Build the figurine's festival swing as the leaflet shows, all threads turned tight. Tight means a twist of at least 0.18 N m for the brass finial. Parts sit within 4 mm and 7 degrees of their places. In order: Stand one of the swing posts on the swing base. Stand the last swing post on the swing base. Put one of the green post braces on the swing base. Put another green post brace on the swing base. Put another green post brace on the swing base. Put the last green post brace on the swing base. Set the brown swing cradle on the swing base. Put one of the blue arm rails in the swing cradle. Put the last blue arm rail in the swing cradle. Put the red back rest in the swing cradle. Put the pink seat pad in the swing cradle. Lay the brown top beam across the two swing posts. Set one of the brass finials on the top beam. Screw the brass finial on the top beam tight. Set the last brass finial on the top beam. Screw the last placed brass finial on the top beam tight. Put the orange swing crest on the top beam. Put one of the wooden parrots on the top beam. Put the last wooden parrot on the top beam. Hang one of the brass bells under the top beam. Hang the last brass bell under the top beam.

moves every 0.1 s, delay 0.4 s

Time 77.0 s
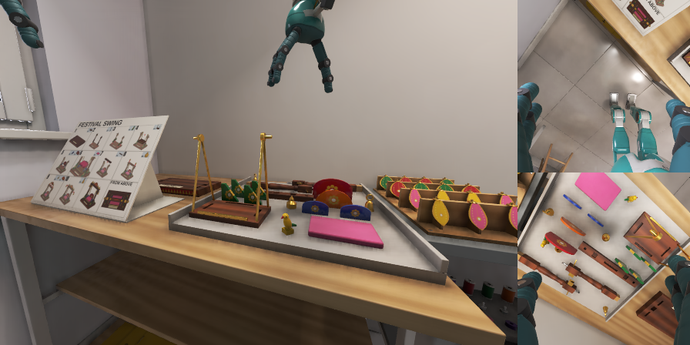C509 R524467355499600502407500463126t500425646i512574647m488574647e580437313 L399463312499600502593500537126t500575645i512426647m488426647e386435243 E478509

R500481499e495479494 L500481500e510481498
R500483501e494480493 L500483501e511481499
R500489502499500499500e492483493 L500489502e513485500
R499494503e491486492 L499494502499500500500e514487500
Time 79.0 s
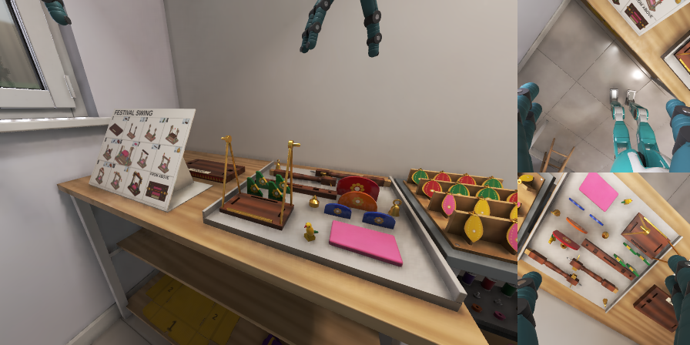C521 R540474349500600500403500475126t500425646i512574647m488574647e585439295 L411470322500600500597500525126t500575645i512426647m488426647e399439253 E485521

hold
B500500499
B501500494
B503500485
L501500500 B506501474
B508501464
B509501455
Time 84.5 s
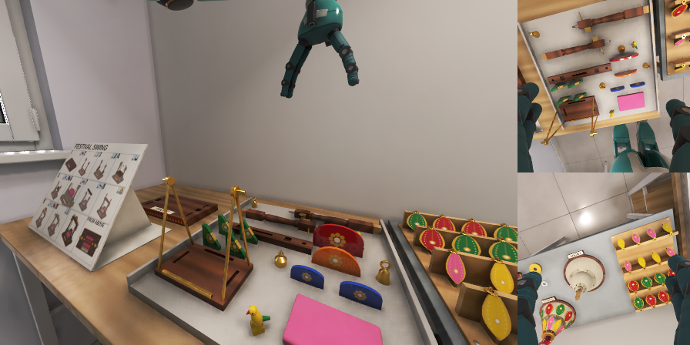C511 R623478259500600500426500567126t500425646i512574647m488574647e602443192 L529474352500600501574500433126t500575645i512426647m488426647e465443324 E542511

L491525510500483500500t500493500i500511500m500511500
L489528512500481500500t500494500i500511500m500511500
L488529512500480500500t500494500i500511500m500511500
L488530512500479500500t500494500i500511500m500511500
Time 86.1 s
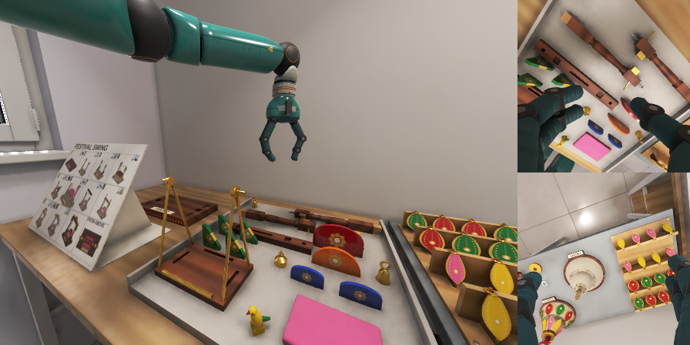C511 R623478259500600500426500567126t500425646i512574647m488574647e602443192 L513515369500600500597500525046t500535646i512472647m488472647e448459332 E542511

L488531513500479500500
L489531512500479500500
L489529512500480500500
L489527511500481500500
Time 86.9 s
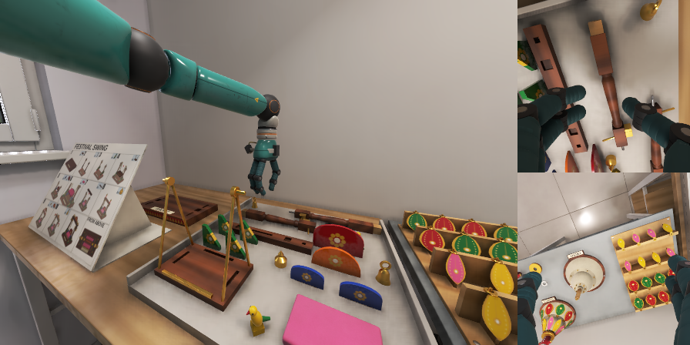C511 R623478259500600500426500567126t500425646i512574647m488574647e602443192 L503541379499600499564501577038t500528645i512473646m488473646e445471334 E542511

L499505502
hold
hold
hold
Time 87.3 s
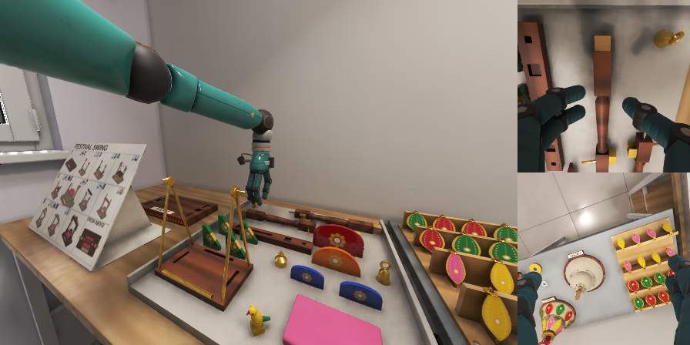C511 R623478259500600500426500567126t500425646i512574647m488574647e602443192 L500550383500600500547500588038t500528645i512473646m488473646e446475334 E542511

L496508500500500499500
L494518500
L494524499
L498523499
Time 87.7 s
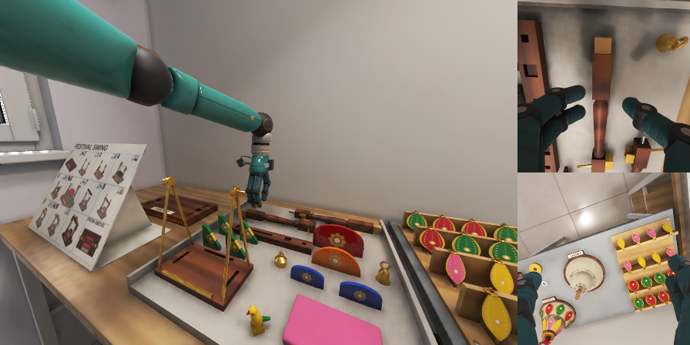C511 R623478259500600500426500567126t500425646i512574647m488574647e602443192 L500551383500600500545500589038t500528645i512473646m488473646e446476334 E542511

L500518500
L500513500
L500507500
hold
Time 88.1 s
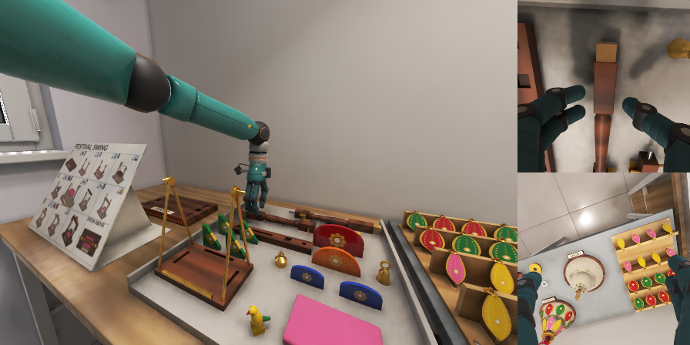C511 R623478259500600500426500567126t500425646i512574647m488574647e602443192 L498559383500600500545500589038t500528645i512473646m488473646e445479334 E542511

hold
Lt500496500i500504500m500504500
Lt500488500i500511500m500511500
Lt500488500i500511500m500511500
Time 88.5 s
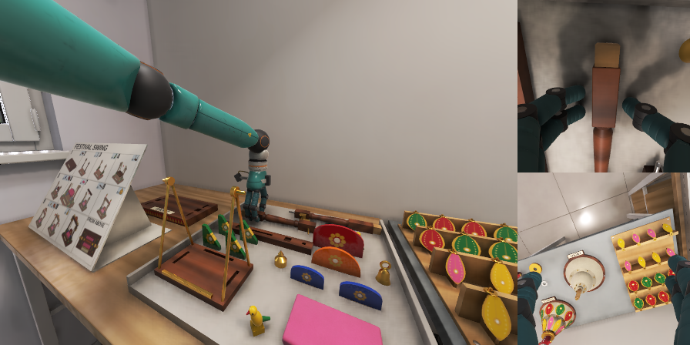C511 R623478259500600500426500567126t500425646i512574647m488574647e602443192 L498563383500600500545500589038t500528645i512473646m488473646e446482334 E542511

Lt500489500i500511500m500511500
Lt500495497i500504498m500503498
L500500500t500485492i500511495m500510495
Lt500476487i500517492m500517492
hold
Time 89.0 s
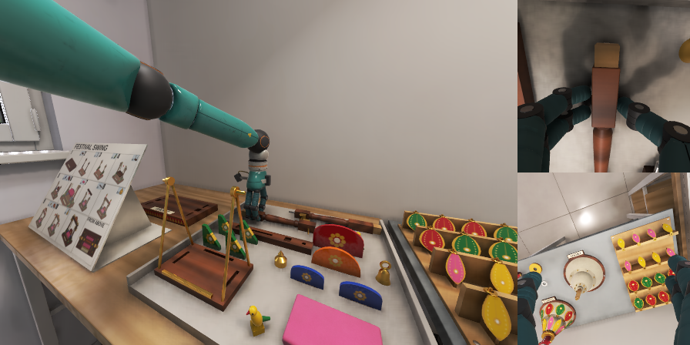C511 R623478259500600500426500567126t500425646i512574647m488574647e602443192 L498563383500600500545500589022t500520646i512481647m488481647e446482334 E542511

Lt500476488i500519492m500519492
Lt500477489
hold
hold
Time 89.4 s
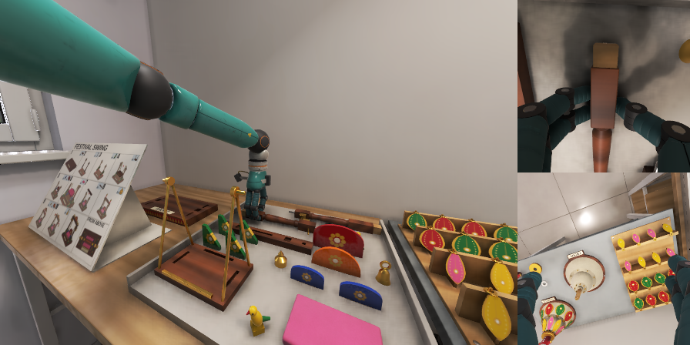C511 R623478259500600500426500567126t500425646i512574647m488574647e602443192 L498563383500600500545500589018t500518644i512482646m488482646e446482334 E542511

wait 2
L500492500
L500484500
L500479499
L499478497500500500500
L495471492
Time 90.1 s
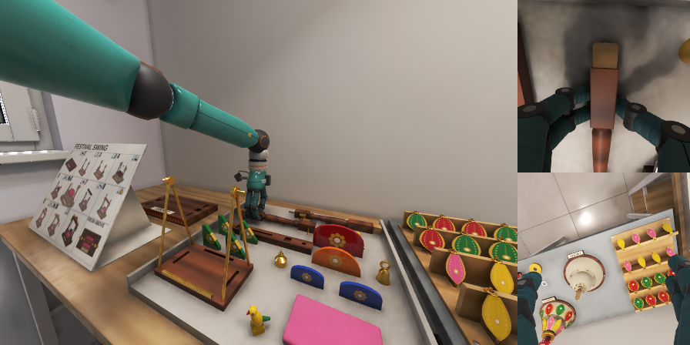C511 R623478259500600500426500567126t500425646i512574647m488574647e602443192 L498563383500600500545500589018t500517644i512482646m488482646e446482334 E542511

L492464486
L490455482
L489450480
L489448479
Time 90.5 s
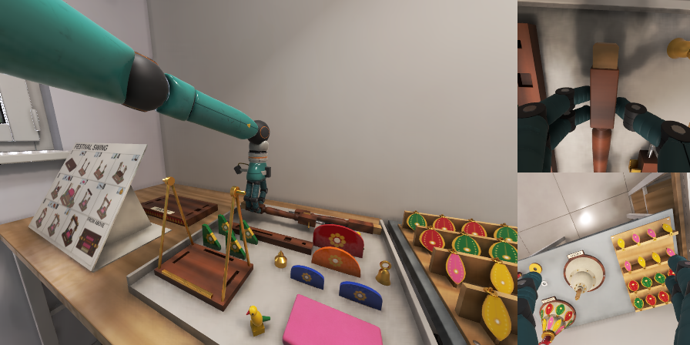C511 R623478259500600500426500567126t500425646i512574647m488574647e602443192 L497556383500600500545500589018t500517644i512482646m488482646e443478334 E542511

L489448479e477472492
L489448479e479474491
L488448478e480477490
L486450475
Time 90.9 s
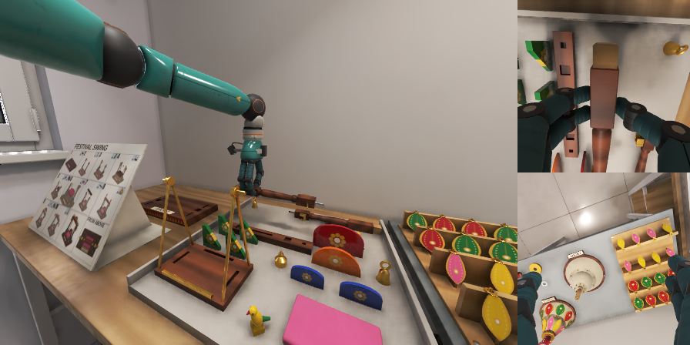C511 R623478259500600500426500567126t500425646i512574647m488574647e602443192 L493537376500600501545499589018t500517644i512482646m488482646e432467333 E542511

L484454471
L481465464
L477475458
L475487456
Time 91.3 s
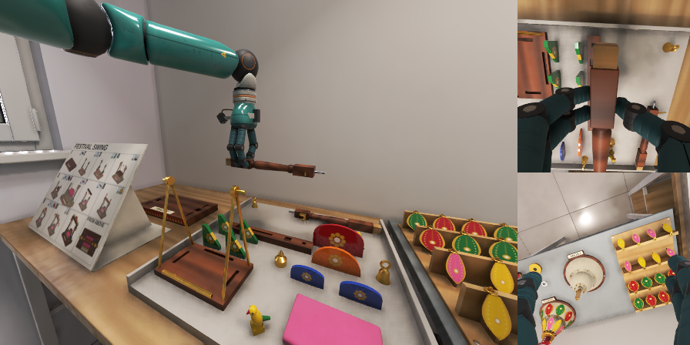C511 R623478259500600500426500567126t500425646i512574647m488574647e602443192 L488515366500600501545499589018t500517644i512482646m488482646e423456329 E542511

L477495457
L482500466
L488500478
L495500490
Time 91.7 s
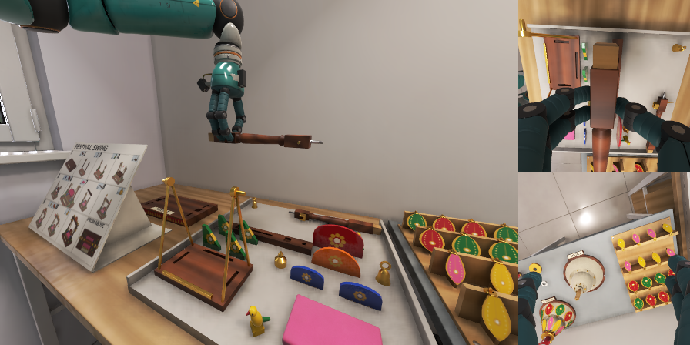C511 R623478259500600500426500567126t500425646i512574647m488574647e602443192 L480500351500600501545499589018t500517644i512482646m488482646e411450323 E542511

L499500497
hold
hold
B500502504
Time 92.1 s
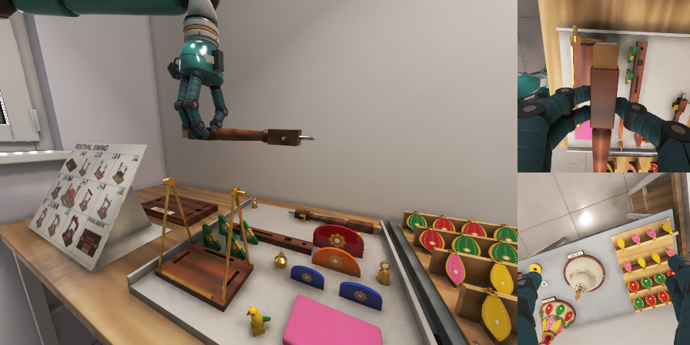C511 R623478259500600500426500567126t500425646i512574647m488574647e602443192 L472498337500600501545499589018t500517644i512482646m488482646e400449317 E542511

B499507517
B497515535
B496523551
L496501502 B495528561
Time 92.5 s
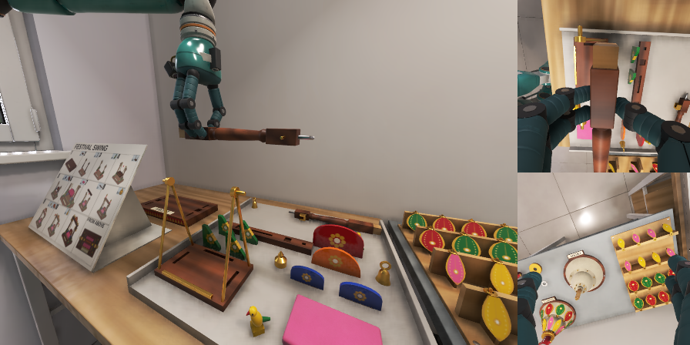C511 R623478259500600500426500567126t500425646i512574647m488574647e602443192 L472498336500600501545499589018t500517644i512482646m488482646e400449317 E542511

B495529566
B495528564
B495525557
B496520544
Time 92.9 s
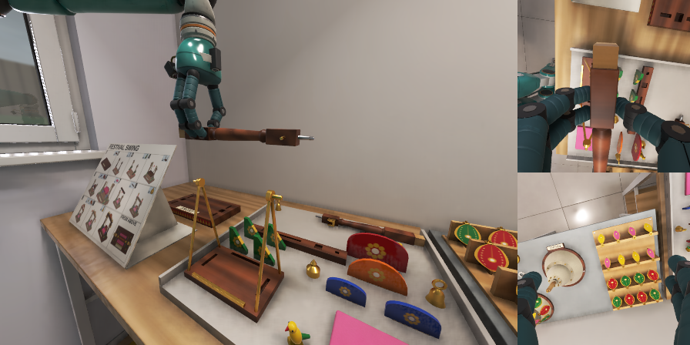C511 R623478259500600500426500567126t500425646i512574647m488574647e603443188 L472498336500600501545499589018t500517644i512482646m488482646e403449318 E542511

B498512528
B500505512
B501505513
B502511527
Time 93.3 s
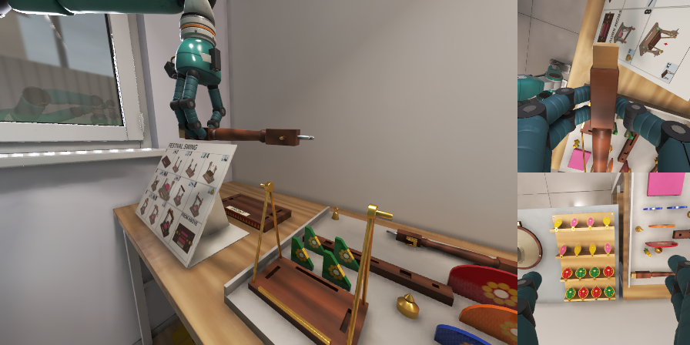C511 R623478259500600500426500567126t500425646i512574647m488574647e603443189 L472499336500600500545500589018t500517644i512482646m488482646e403449317 E542511

B503518545
B504525558
B504528566
B504529567
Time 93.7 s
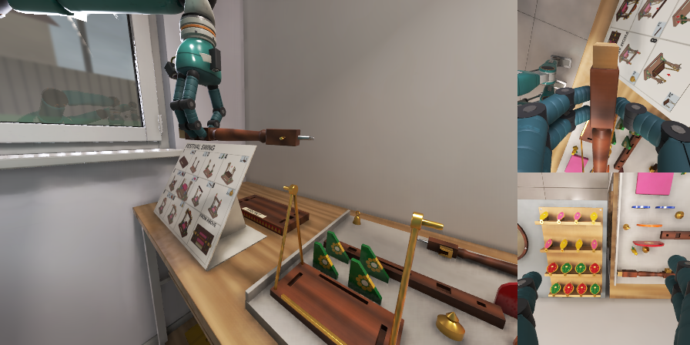C511 R623478259500600500426500567126t500425646i512574647m488574647e601443191 L472498336500600501545500589018t500517644i512482646m488482646e400449318 E542511

B504526561
B503521550
B502515536
B501507518
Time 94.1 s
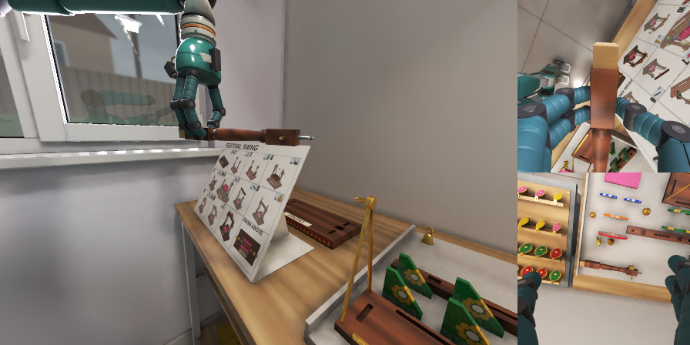C511 R623478259500600500426500567126t500425646i512574647m488574647e603443187 L472499336500600500545500589018t500517644i512482646m488482646e403449317 E542511

B502504511
B505507519
Lt500478490i500520492m500520492 B508514537
B511520553
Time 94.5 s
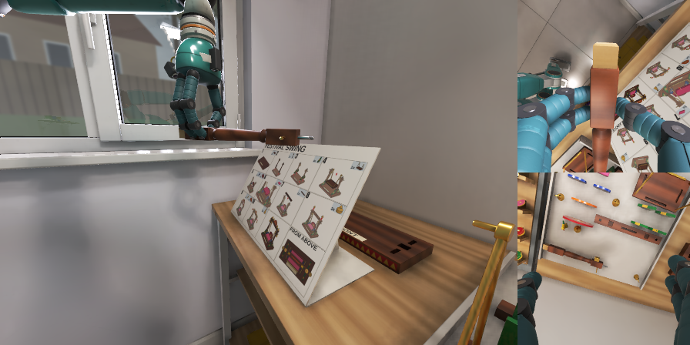C511 R623478259500600499426501567126t500425646i512574647m488574647e603443190 L472499336501600500545500589018t500517644i512482646m488482646e401449317 E542511

B513525563
B514527566
B513525563
B511521555
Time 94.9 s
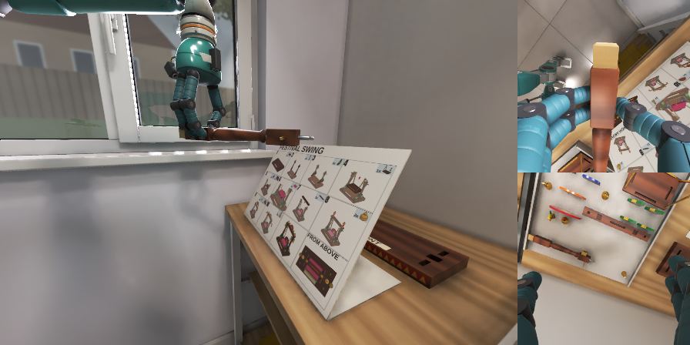C511 R623478259500600500426500567126t500425646i512574647m488574647e602443189 L472498336500600501545499589018t500517644i512482646m488482646e402449318 E542511

B508516541
B505509524
B502504511
B504504515
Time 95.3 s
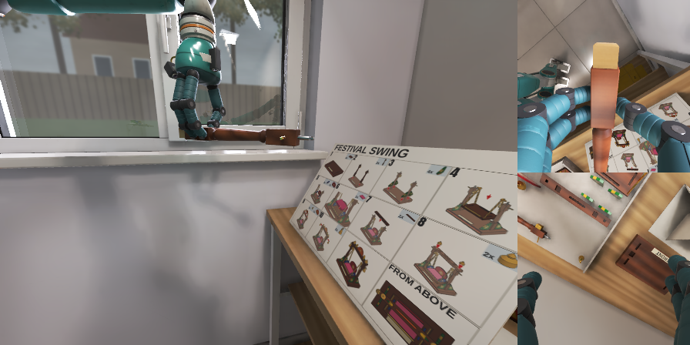C511 R623478259500600500426500567126t500425646i512574647m488574647e602443188 L472499336500600500545500589018t500517644i512482646m488483646e402449317 E542511

B510508531
B515514548
B519518560
B521520566
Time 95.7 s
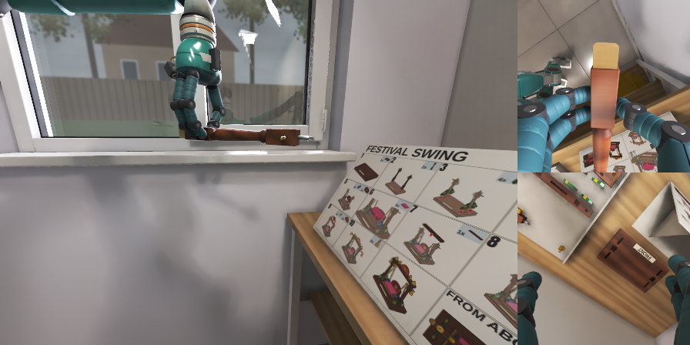C511 R623478259500600500426500567126t500425646i512574647m488574647e602443192 L472499336500600500545500589018t500517644i512482646m488483646e400449317 E542511

B521520566
B518518559
B515515548
B510510532
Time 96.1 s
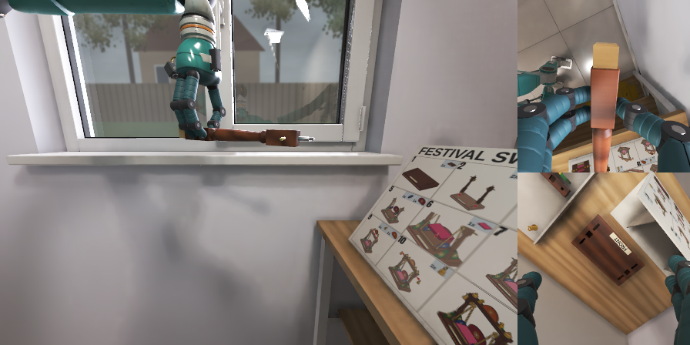C511 R623478259500600500426500567126t500425646i512574647m488574647e602443187 L472499336500600500545500589018t500517644i512482646m488483646e402449317 E542511

B504504514
hold
hold
hold
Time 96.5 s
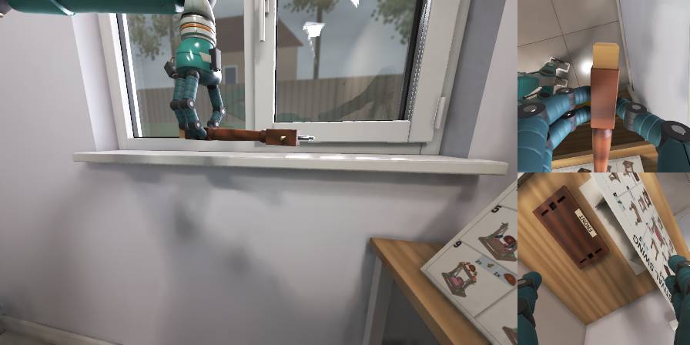C511 R623478259500600499426500567126t500425646i512574647m488574647e602443189 L472499336500600500545500589018t500517644i512482646m488483646e401449317 E542511

hold
hold
hold
hold
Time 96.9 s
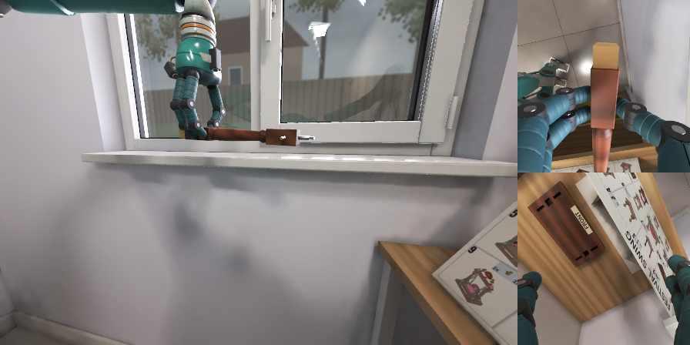C511 R623478259500600500426500567126t500425646i512574647m488574647e602443193 L472498336500600501545499589018t500517644i512482646m488483646e399450317 E542511

hold
hold
E499500
E488500
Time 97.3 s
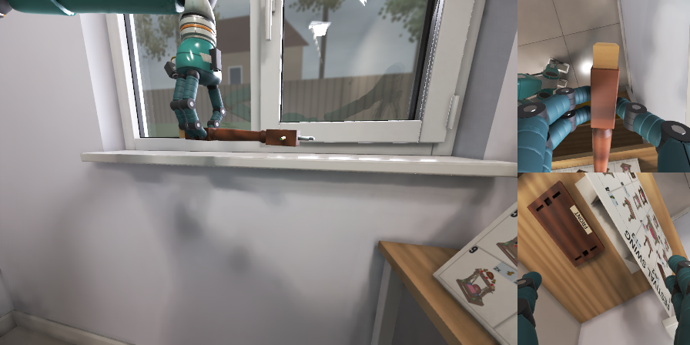C511 R623478259500600500426500567126t500425646i512574647m488574647e602443192 L472499336500600500545500589018t500517644i512482646m488483646e400449317 E542511

E465500
E435500
E403500
E376500
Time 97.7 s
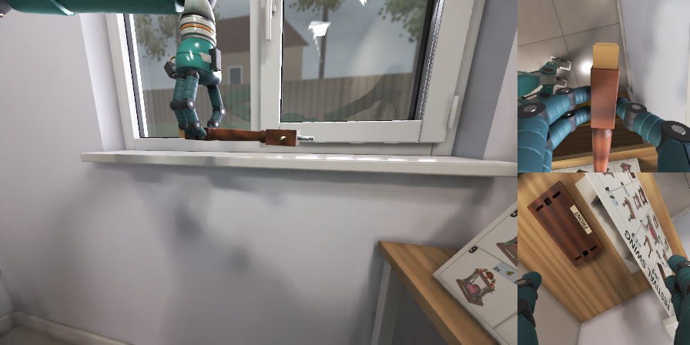C511 R623478259500600500426500567126t500425646i512574647m488574647e602443192 L471499336500600500545500589018t500517644i512482646m488483646e399449317 E542511

E355500
E342500
E338500
E343500
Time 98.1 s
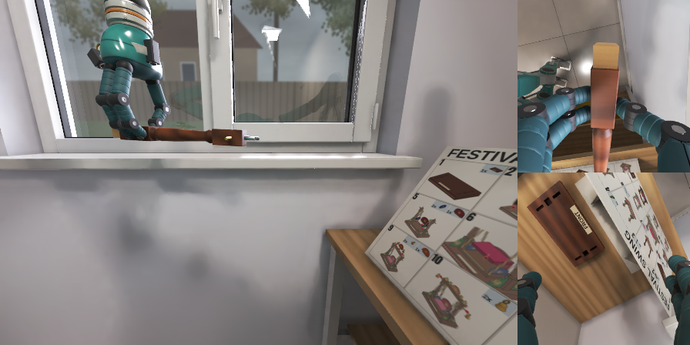C511 R609478293500600500410500543126t500425646i512574647m488574647e608443223 L442499324500600500518500598018t500517644i512482646m488483646e378449285 E525511

E357500
E379500
E408500
E441500
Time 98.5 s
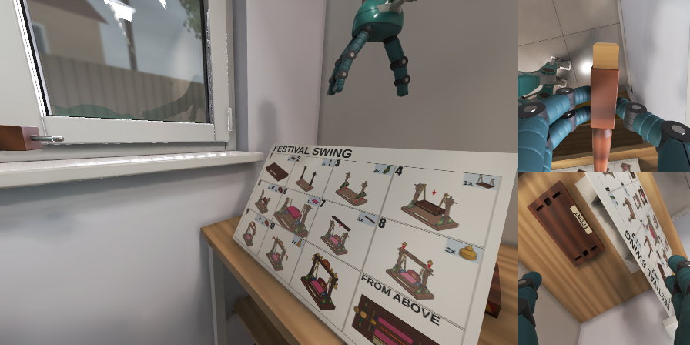C511 R544478348500600500402500478126t500425646i512574647m488574647e587443292 L394499269500600500453500588018t500517644i512482646m488483646e368449199 E487511

hold
hold
hold
hold
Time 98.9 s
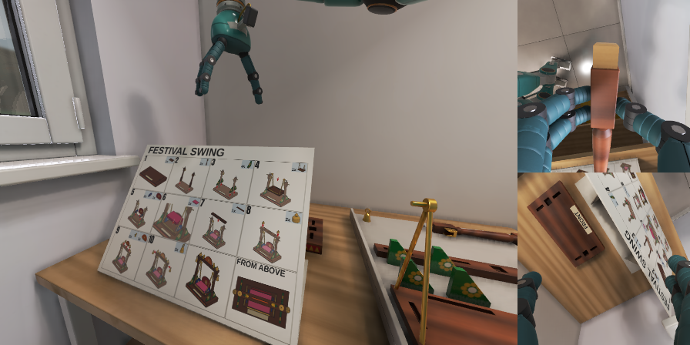C511 R480478355500600500425500434126t500425646i512574647m488574647e544443327 L386499213500600500416500554018t500517644i512482646m488483646e398449139 E458511

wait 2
R498500497t500501500i500499500m500499500
R496500494t500510500i500490500m500490500
R494501491499500499500t500512500i500488500m500488500
R493501488t500511499i500489499m500489499e495496497
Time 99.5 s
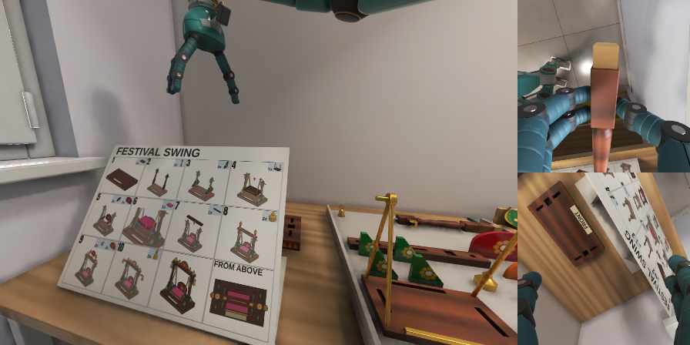C511 R471478354500600500430500428126t500425646i512574647m488574647e537443330 L388499205500600500413500548018t500517644i512482646m488483646e404449132 E454511

R491502485499499499500t500508499i500490499m500490499e495491495
R490501483499499499500t500506500i500489500m500489500e492494496
R488503480498500498500t500506500i500488500m500488500e489499497
R487502478498500498500t500506500i500488500m500488500 L501499501
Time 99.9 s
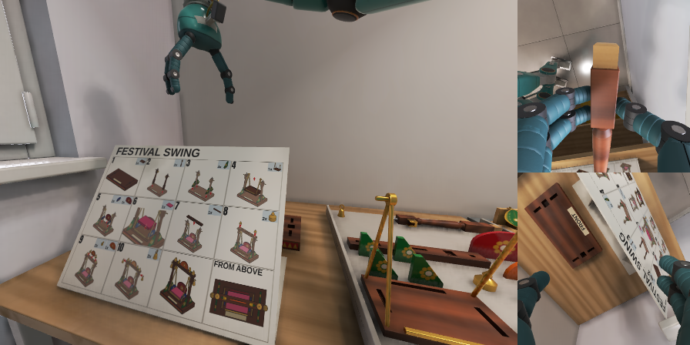C511 R469478351501600499430500428111t500435646i512563647m488563647e536443330 L388499205500600500412500548018t500517644i512482646m488483646e404449132 E454511

R487503478498499498500t500507500i500488500m500488500 L509499505503501498500
R486502477498499498500t500508500i500488500m500488500 L519499511506501495500
R486502477498500498500t500509500i500488500m500488500 L531500518510502492500
R486502477498500498500t500509500i500488500m500488500 L541500524513503489500
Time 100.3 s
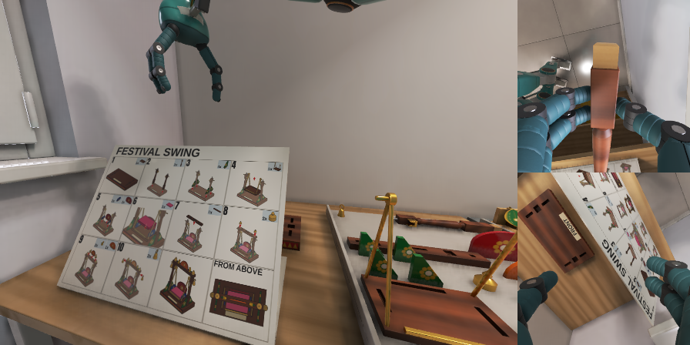C511 R464479343503600497431500428089t500444646i512550647m488550647e532441328 L388498205500600500412500548018t500517644i512482646m488483646e404449132 E454511

R486502477498499498500t500509500i500489500m500489500e486494491 L546500527514503488500
R486502478t500509500i500495500m500495500e487492490 L548500528515503487500
R486502478498500499500t500511500i500496500m500496500e486494491 L549500528515503486500
R486503477498500498500t500512500 L549501529515503486500
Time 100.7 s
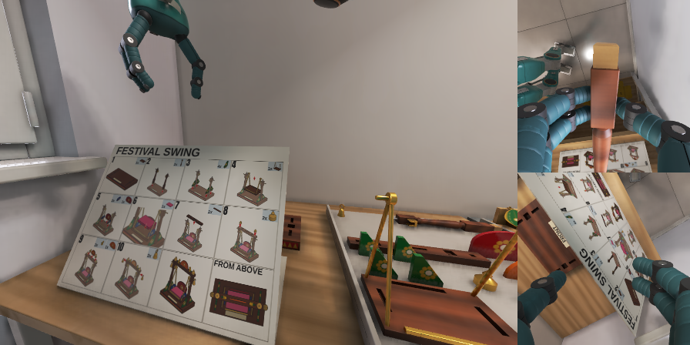C511 R458480333506600495431500427066t500453646i512536647m488536647e526441326 L398498211508599511414502551018t500518644i512482646m488483646e405449132 E454511

R486504478498500498500t500503499i500495499m500495499 L548503531516503486500
R486501477498499498500t500512497i500488497m500488497 L545504533517503487500
R487502477498499498500t500503500i500498500m500498500 L538511538518503486500
R486503477498499498500t500512498i500495499m500495499 L528518543519503485500e484513522
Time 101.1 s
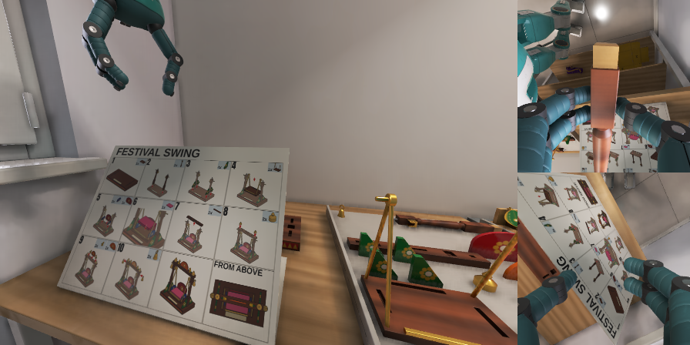C511 R452481323509599492432500427046t500465646i512528647m488528647e520438322 L419499224527592530417507555018t500518644i512482646m488483646e405449131 E454511

R486503478t500498501i500506501m500506501 L514526547518502486500
R486502479498500499500t500497501 L503532549518501488500
R488501481498500499500i500506501m500506501 L497535549517501489500
R490502483499499498500i500503501m500503501 L495535548517501489500
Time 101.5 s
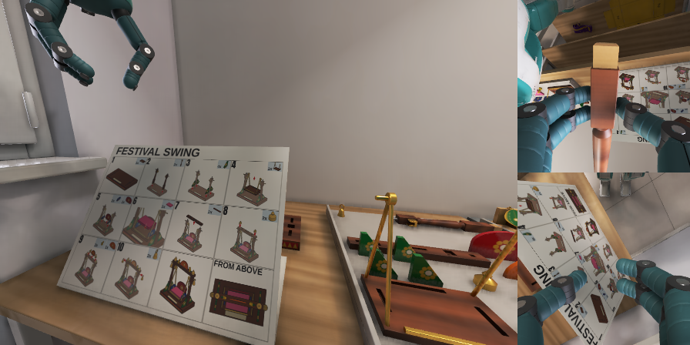C511 R446482313512599490433500426031t500474644i512521645m488521645e513438318 L437501239546575548421509561018t500518644i512482646m488483646e401452135 E454511

R492502486499499499500 L495536548517501489500t500478491i500520491m500520491
R493501489499500499500 L495536548517501489500
R495501492 L496536549517501489500
R497501494e497496494 L496536549517501489500
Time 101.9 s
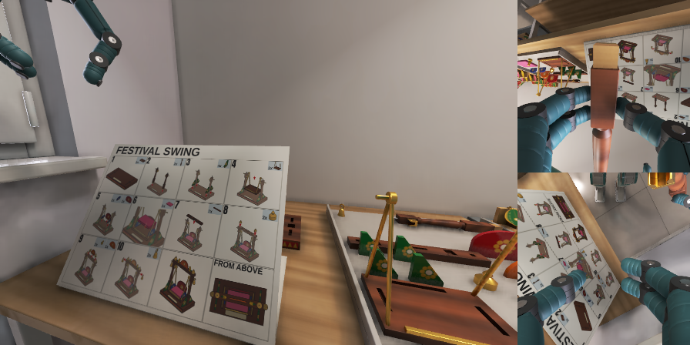C511 R441483305514598487433500426037t500472645i512526646m488526646e506439314 L439514260559551562425507565018t500518644i512482646m488483646e393464149 E454511

L496535546516500489500
L497531542514500490500
R500501501 L498525533511500492500
L499516522508500495500
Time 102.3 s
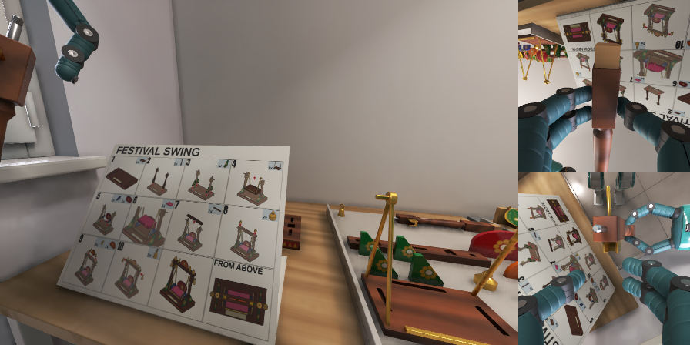C511 R438483300515598486433500426038t500472645i512527647m488527647e502439311 L438528281567524570427503569018t500518645i512483645m488483645e391494164 E454511

L499508511
L500503503
hold
hold
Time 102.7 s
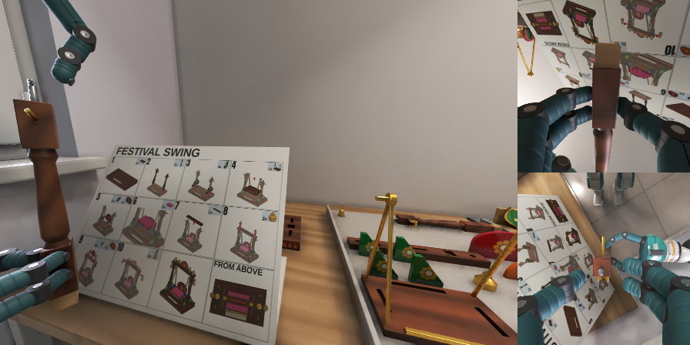C511 R438484300515598486433500426038t500472645i512527647m488527647e502439310 L436539297570502572428500570018t500518645i512483645m488484645e402521180 E454511

R499507502499501500500
R498514503
R498520504499502500500
R499522503
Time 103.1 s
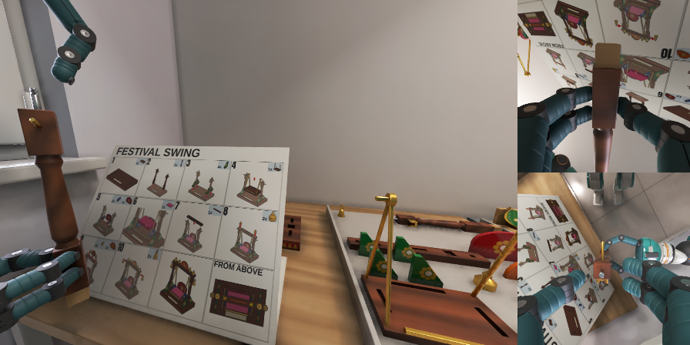C511 R438483300515598486433500426038t500472645i512527647m488527647e502439310 L436540298569500572428499569018t500518645i512483645m488484645e405524184 E454511

R500521501
R501517500
R501512499 Lt500476489i500518492m500518492
R500509500
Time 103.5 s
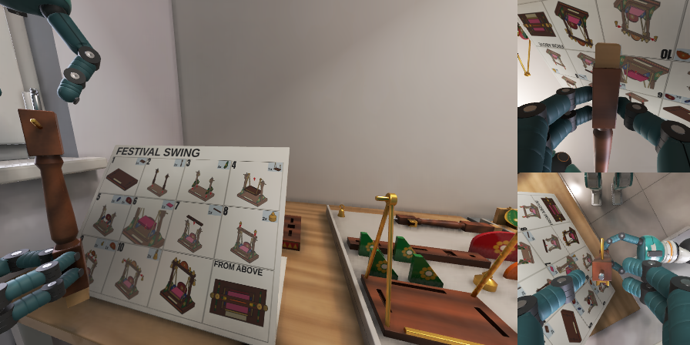C511 R437490301515598485432499427038t500472645i512527647m488527647e502441311 L436540298569500572428499569018t500518645i512483645m488484645e405524183 E454511

R500505500
hold
hold
Rt500504500i500496500m500496500
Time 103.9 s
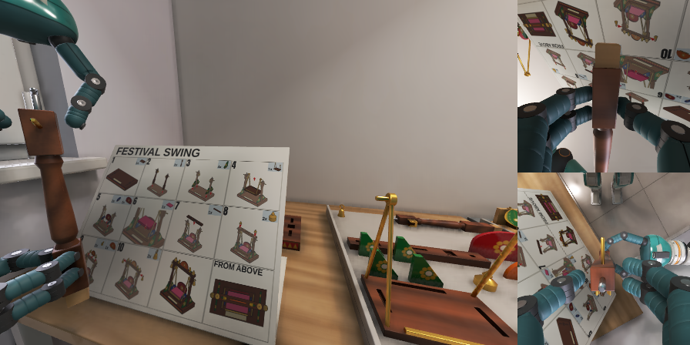C511 R437496301515598485432499427038t500472645i512527647m488527647e503444314 L436540298569500572428499569018t500518645i512483645m488483645e404524183 E454511

Rt500512500i500488500m500488500
Ri500488500m500488500
Rt500508500
Rt500506497i500495498m500495498
Rt500516492i500488494m500489495
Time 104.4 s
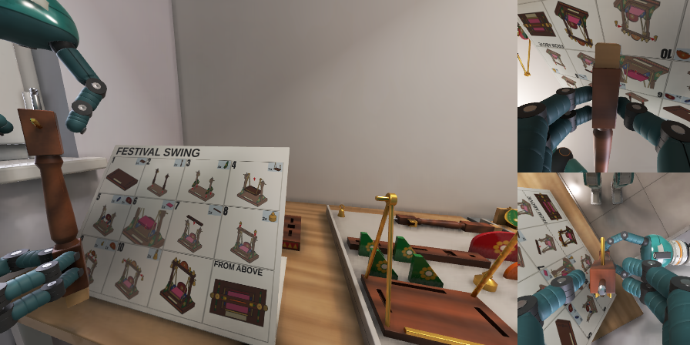C511 R437497301515598485432499427037t500473645i512527647m488527647e503445314 L436540298569500572428499569018t500518645i512483645m488483645e404524183 E454511

Rt500525487i500481491m500482492
Rm500482492
Rt500525488i500480492m500481492
R500499500
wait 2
